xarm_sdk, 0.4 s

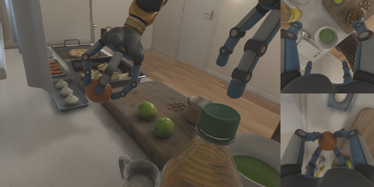R 869 -332 123, 56 7 -83, -72 53 -44, 63, tips 0 -40 179, 43 0 179, 0 43 179, -40 0 178. L 683 12 254, 0 0 -100, 0 -100 0, 195, tips 0 110 179, 110 0 179, 0 -110 179, -110 0 179. Camera 1066 164 371, -50 -74 -45, -85 53 7
right.set_servo_cartesian([868.7, -331.9, 122.6, -151.9, 20.2, -115.9])
right.set_gripper_position(274)
right.move_thumb(0.0, -39.6, 178.6)
right.move_index(42.9, -0.1, 178.8)
right.move_middle(-0.3, 42.9, 178.9)
right.move_ring(-40.0, -0.3, 178.3)
left.set_servo_cartesian([683.0, 12.4, 253.9, -179.9, 0.2, 0.0])
left.set_gripper_position(850)
left.move_thumb(0.0, 109.8, 178.8)
left.move_index(109.8, 0.0, 178.8)
left.move_middle(0.0, -109.8, 178.8)
left.move_ring(-109.7, 0.0, 178.8)

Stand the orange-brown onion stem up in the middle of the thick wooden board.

right.set_servo_cartesian([818.3, -324.8, 150.9, -152.2, 20.4, -98.4])
right.set_gripper_position(209)
right.move_thumb(0.0, -28.4, 174.0)
right.move_index(23.8, 0.0, 172.1)
right.move_middle(-0.2, 23.7, 172.3)
right.move_ring(-23.9, -0.1, 172.0)
left.set_servo_cartesian([682.5, 12.1, 254.2, -180.0, 0.1, 0.0])
